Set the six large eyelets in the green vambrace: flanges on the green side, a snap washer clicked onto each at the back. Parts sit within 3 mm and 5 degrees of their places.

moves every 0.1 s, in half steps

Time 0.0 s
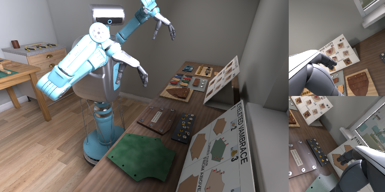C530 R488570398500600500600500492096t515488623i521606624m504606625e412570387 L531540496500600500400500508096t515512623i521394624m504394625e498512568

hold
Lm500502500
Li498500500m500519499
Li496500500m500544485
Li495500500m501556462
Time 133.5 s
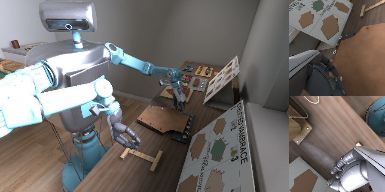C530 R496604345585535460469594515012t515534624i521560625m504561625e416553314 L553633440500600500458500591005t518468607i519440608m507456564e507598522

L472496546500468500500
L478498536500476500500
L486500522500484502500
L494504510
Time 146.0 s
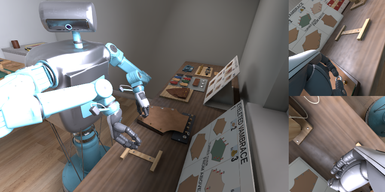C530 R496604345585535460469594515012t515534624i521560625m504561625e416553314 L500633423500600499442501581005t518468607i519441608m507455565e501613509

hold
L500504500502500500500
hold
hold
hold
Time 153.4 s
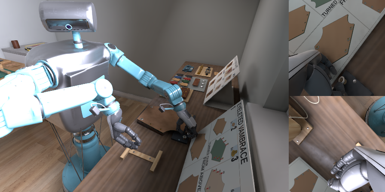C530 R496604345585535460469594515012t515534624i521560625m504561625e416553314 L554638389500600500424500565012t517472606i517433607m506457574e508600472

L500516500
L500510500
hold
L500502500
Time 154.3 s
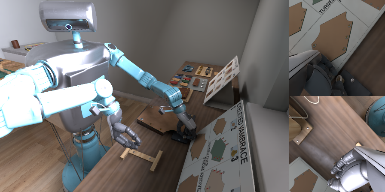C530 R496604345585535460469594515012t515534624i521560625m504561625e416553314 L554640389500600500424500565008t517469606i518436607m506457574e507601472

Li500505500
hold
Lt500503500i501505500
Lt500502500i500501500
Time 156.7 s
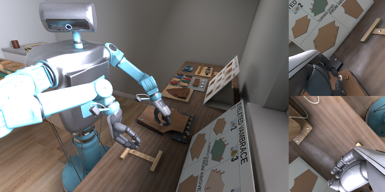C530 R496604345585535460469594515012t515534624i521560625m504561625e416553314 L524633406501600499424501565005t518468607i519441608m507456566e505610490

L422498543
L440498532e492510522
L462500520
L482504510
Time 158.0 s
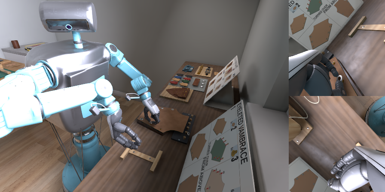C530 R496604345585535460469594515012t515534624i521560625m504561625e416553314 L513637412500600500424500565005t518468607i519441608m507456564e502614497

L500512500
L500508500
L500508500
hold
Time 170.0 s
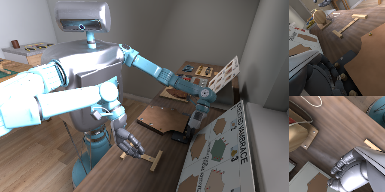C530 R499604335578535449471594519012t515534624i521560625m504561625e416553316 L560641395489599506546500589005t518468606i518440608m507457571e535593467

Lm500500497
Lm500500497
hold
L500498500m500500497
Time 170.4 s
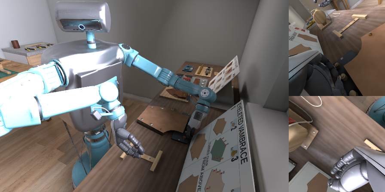C530 R499604335578535449471594519012t515534624i521560625m504561625e416553316 L560641395489599506546500589004t518468606i518440608m507457567e535593467

L500492500
L500486500
L498482500m500499499
L488474502500498500500
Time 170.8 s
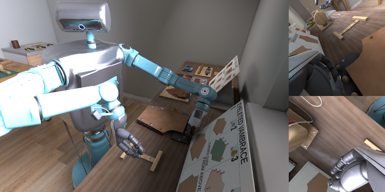C530 R499604335578535449471594519012t515534624i521560625m504561625e416553316 L560638395489599506546500589005t518468606i518440608m507456565e536592467

L474468504500494498500
L454476508498484496500
L438488511498476494500
L432496513498472494500
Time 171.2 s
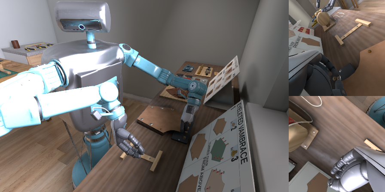C530 R499604335579535449471594519012t515534624i521560625m504561625e416553316 L549634397493600504534499594005t518468606i518440608m507456564e536597479

L430496511498470494500
L430496511498470496500
L430494511498470496500e490516544
L432494511498470494500
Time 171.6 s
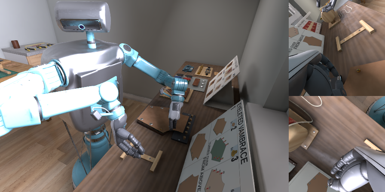C530 R499604335579535449471594519012t515534624i521560625m504561625e416553316 L535633399497600501512499599005t518468606i518440608m507456564e534603490

L434496511498472494500
L450498508498478496500
L468500504500486498500
L486504502500494500500
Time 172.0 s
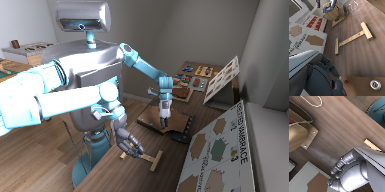C530 R499604335578535449471594519012t515534624i521560625m504561625e416553316 L526633401500600500498500600005t518468606i518440608m507456564e532606494

L496506500
L500504500
hold
hold
L504504530
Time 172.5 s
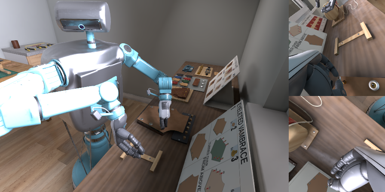C530 R499604335578535449471594519012t515534624i521560625m504561625e416553316 L526633401500600500498500600005t518468606i518440608m507456564e531606494

L508508560
L508514558
L504520536
L502520516
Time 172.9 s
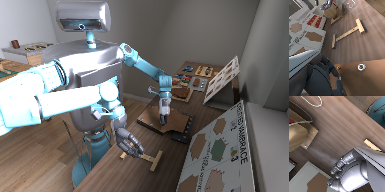C530 R499604335579535449471594519012t515534624i521560625m504561625e416553316 L527636411500600499498501600005t518468606i518440608m507456564e530606505

L500514506
L498510500t501498499i501505497
L496508500
L498508500
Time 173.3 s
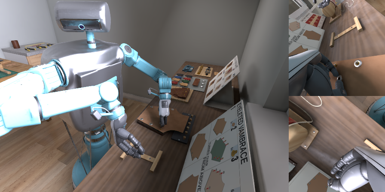C530 R499604335578535449471594519012t515534624i521560625m504561625e416553316 L527639412500600500498500600005t518468607i519440608m507456564e529606506

L498506500
hold
hold
L500498500
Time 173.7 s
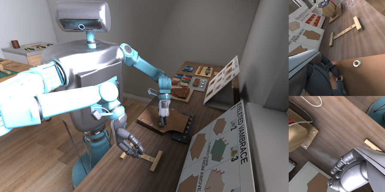C530 R499604335578535449471594519012t515534624i521560625m504561625e416553316 L527639412500600500498500600005t518468607i519440608m507456564e529607506

L500494500
L500488500
L500482494
L498476468
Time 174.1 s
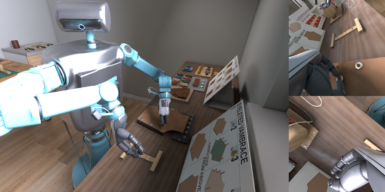C530 R499604335578535449471594519012t515534624i521560625m504561625e416553316 L527636411500600500498500600005t518468607i519441608m507456564e530606505

L496474444
L498480446
L498488462
L498498482
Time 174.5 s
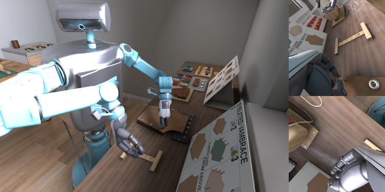C530 R499604335578535449471594519012t515534624i521560625m504561625e416553316 L526633401500600500498500600005t518468607i519441608m507456564e532606494

L500506496
hold
L500504500
hold
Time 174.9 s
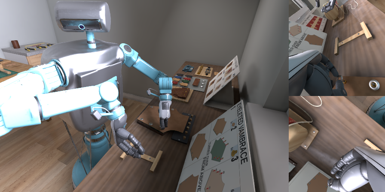C530 R499604335578535449471594519012t515534624i521560625m504561625e416553316 L526634401500600500498500600005t518468607i519441608m507456564e531606494

L500500500
hold
L500502500
L500508500
L502514500
L502518500
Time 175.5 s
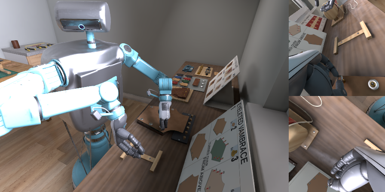C530 R499604335578535449471594519012t515534624i521560625m504561625e416553316 L526635401500600500498500600005t518468607i519441608m507456564e531607494

L500516500
L500512502
L500510500
L500508500
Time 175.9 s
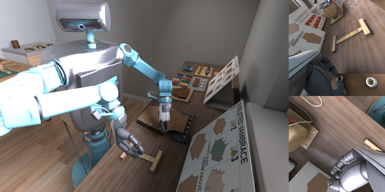C530 R499604335578535449471594519012t515534624i521560625m504561625e416553316 L526638401500600500498500600005t518468607i519441608m507456564e530608495

L500506500
hold
hold
Lt500498499i500503499
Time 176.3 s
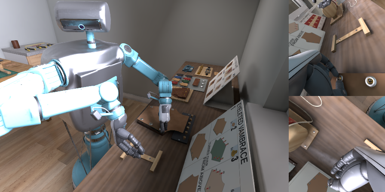C530 R499604335578535449471594519012t515534624i521560625m504561625e416553316 L526639401500600500498500600005t518468607i519441608m507456564e530608495

Lt500499500i500501500
Lt500501500i500499500
Lt500502500i500498500
Lt500503501i500497500
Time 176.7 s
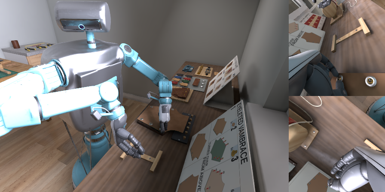C530 R499604335578535449471594519012t515534624i521560625m504561625e416553316 L526639401500600500498500600006t518469607i519440608m507456564e530608495

Lt500501500i500497500m500501503
Li499498500m500500506
L498494500t499499499m500501507
L496490500m500500506
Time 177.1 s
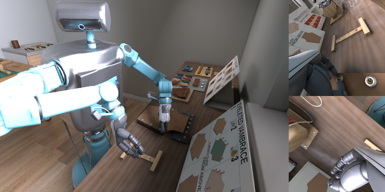C530 R499604335578535449471594519012t515534624i521560625m504561625e416553316 L526638401500600500498500600008t518470607i518437608m507456570e530608495

L496492500m499500504
L498496500500498500500
Lm500500502
Lm500500501
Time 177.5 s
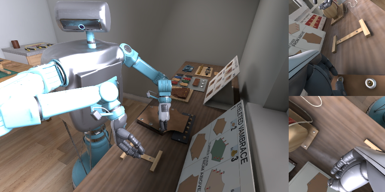C530 R499604335578535449471594519012t515534624i521560625m504561625e416553316 L526637401500600500497500600008t517470607i518437608m506457574e530608495

hold
Lt500495500i501505500
Lt500498499i500502499
Lt500498500i500502500
Lt500501500i500501500
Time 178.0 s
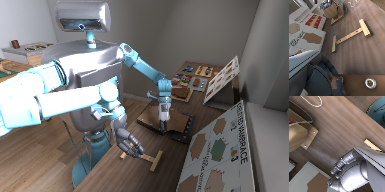C530 R499604335578535449471594519012t515534624i521560625m504561625e416553316 L526637401500600500497500600004t517467606i518440608m506457574e530608495

Lt500499499i500503499m500500499
Lt500497500i500503500m500500501
Lt500499499i500502499m500499500
Lt500499501i500501501m500500501
Lt500501500i500501500
Lt501498499i501503499m500500498
L500504500t500501500i500501500m500499500
L500508500t500499500i500499500m500500501
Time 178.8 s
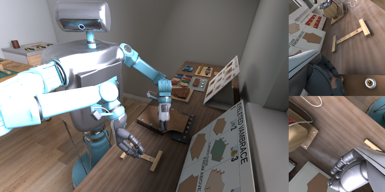C530 R499604335578535449471594519012t515534624i521560625m504561625e416553316 L526638401500600500497500600000t518465606i519443607m506456573e530608495

L500512500
L500514500m500500501
L500516500
L500522500
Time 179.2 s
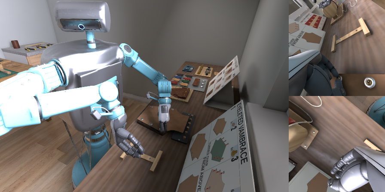C530 R498604335578534449471594519012t515534624i521560625m504561625e416553316 L526639401500600499497501600000t517465605i519443606m506457575e529609495

L500524500502502500500t501499501i500500501m500500499
L500524502t501497500i500502500m500500497
L500518502
L500510502m500500497
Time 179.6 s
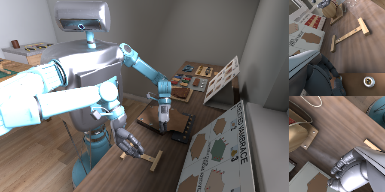C530 R498604335578535449471594519012t515534624i521560625m504561625e416553316 L526639401500600499498501600000t518465604i519443605m506456572e529609495

L500504500m500500497
hold
Lm500500497
Lm500500497
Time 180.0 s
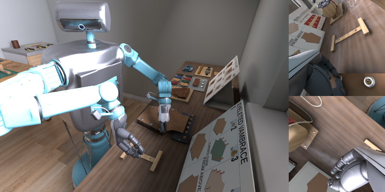C530 R499604335578535449471594519012t515534624i521560625m504561625e416553316 L526639401500600500498500600000t518464605i519444606m506456569e530609495

Lm500500497
Li500500501
L500500500t499504505i499494505m500500501
L500496500t497515510i497483509m500500505
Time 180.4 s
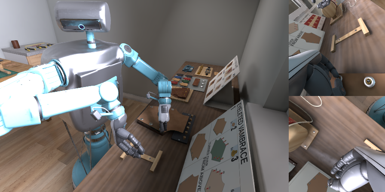C530 R499604335578535449471594519012t515534624i521560625m504561625e416553316 L526639401500600500498500600000t518464607i519443608m506456567e530609495

L500486500t499526512i497475510m500500506
L500478500t499527509i497474508m500500506
L500456500t499517504i499485504
L502436506t498509501
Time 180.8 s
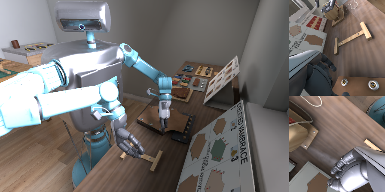C530 R499604335578535449471594519012t515534624i521560625m504561625e416553316 L526631401500600500498500600040t516491617i515415618m506457574e531607494

L510424526t499502500
L520428552
L531442576
L535458590
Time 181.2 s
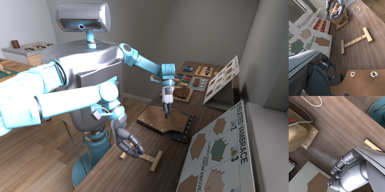C530 R499604335579535449471594519012t515534624i521560625m504561625e416553316 L531618413500600500498500600041t515492617i515415618m506456574e535599501

L537466594
L539466594
L539466594
L539468596
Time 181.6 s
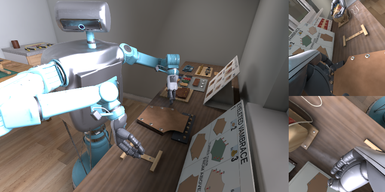C530 R499604335579535449471594519012t515534624i521560625m504561625e416553316 L539610433500600499498501600041t515492617i515415618m506456574e533591521

L539468596
L537468592
L531474572
L520482550
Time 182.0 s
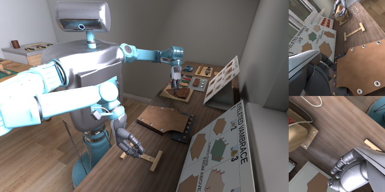C530 R499604335579535449471594519012t515534624i521560625m504561625e416553316 L546604450500600499498501600041t515492617i515415618m506456574e527580538

L510492526
L504498510
hold
hold
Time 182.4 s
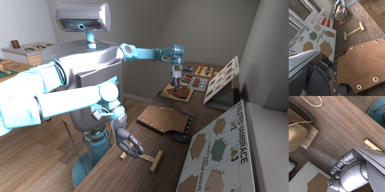C530 R499604335578535449471594519012t515534624i521560625m504561625e416553316 L547604452500600500498500600041t515492617i515415618m506456574e525577540

hold
hold
hold
L500502500
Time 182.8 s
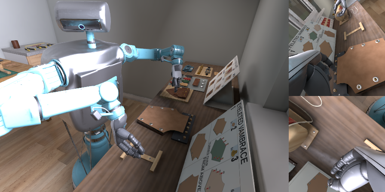C530 R499604335578535449471594519012t515534624i521560625m504561625e416553316 L547604452500600500498500600041t515492617i515415618m506456574e525577540

hold
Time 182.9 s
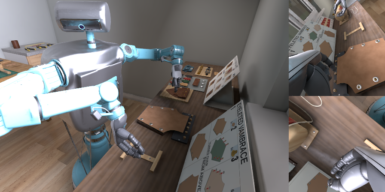C530 R499604335578535449471594519012t515534624i521560625m504561625e416553316 L547604452500600500498500600041t515492617i515415618m506456574e525577540

hold
hold
hold
hold
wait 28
done
